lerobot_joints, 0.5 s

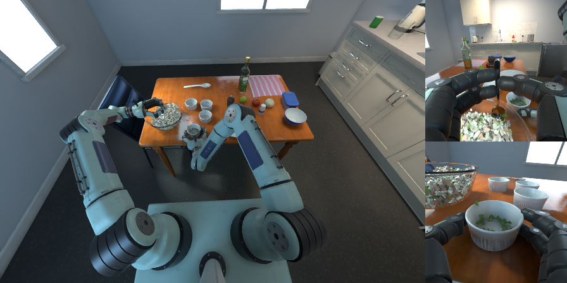R joints -13 85 13 106 48 -108 93, 677 91 782, 97 14 -21, 14 -99 0, 85, tips 0 -57 176, 15 52 178, -15 49 178. L joints 31 67 5 54 25 110 -72, 737 260 957, 20 -98 -1, -98 -20 3, 0, tips 0 13 159, 15 -8 160, -15 -8 160. Torso joints 501. Camera 42 -3 1575, 56 -3 -82, -5 -100 0
{"right_j1.pos": -13.0, "right_j2.pos": 84.6, "right_j3.pos": 12.8, "right_j4.pos": 105.8, "right_j5.pos": 47.8, "right_j6.pos": -107.5, "right_j7.pos": 93.4, "right_grip.pos": 56, "right_thumb_x.pos": 0.0, "right_thumb_y.pos": -57.0, "right_thumb_z.pos": 176.1, "right_index_x.pos": 15.2, "right_index_y.pos": 51.6, "right_index_z.pos": 177.6, "right_middle_x.pos": -15.2, "right_middle_y.pos": 49.3, "right_middle_z.pos": 177.8, "left_j1.pos": 30.8, "left_j2.pos": 67.3, "left_j3.pos": 5.2, "left_j4.pos": 54.3, "left_j5.pos": 24.6, "left_j6.pos": 109.9, "left_j7.pos": -71.9, "left_grip.pos": 0, "left_thumb_x.pos": 0.0, "left_thumb_y.pos": 13.1, "left_thumb_z.pos": 158.5, "left_index_x.pos": 15.2, "left_index_y.pos": -8.1, "left_index_z.pos": 160.0, "left_middle_x.pos": -15.2, "left_middle_y.pos": -8.4, "left_middle_z.pos": 160.2, "t1.pos": 500.5}

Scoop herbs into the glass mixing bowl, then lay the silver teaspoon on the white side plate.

{"right_j1.pos": -13.0, "right_j2.pos": 84.5, "right_j3.pos": 12.8, "right_j4.pos": 105.9, "right_j5.pos": 47.8, "right_j6.pos": -107.5, "right_j7.pos": 93.4, "right_grip.pos": 46, "right_thumb_x.pos": 0.0, "right_thumb_y.pos": -47.1, "right_thumb_z.pos": 175.6, "right_index_x.pos": 15.2, "right_index_y.pos": 44.3, "right_index_z.pos": 177.1, "right_middle_x.pos": -15.2, "right_middle_y.pos": 41.9, "right_middle_z.pos": 177.2, "left_j1.pos": 18.0, "left_j2.pos": 50.0, "left_j3.pos": -3.1, "left_j4.pos": 80.8, "left_j5.pos": 34.3, "left_j6.pos": 83.4, "left_j7.pos": -64.7, "left_grip.pos": 0, "left_thumb_x.pos": 0.0, "left_thumb_y.pos": 10.3, "left_thumb_z.pos": 156.7, "left_index_x.pos": 15.2, "left_index_y.pos": -4.6, "left_index_z.pos": 157.9, "left_middle_x.pos": -15.2, "left_middle_y.pos": -6.8, "left_middle_z.pos": 158.8, "t1.pos": 499.6}
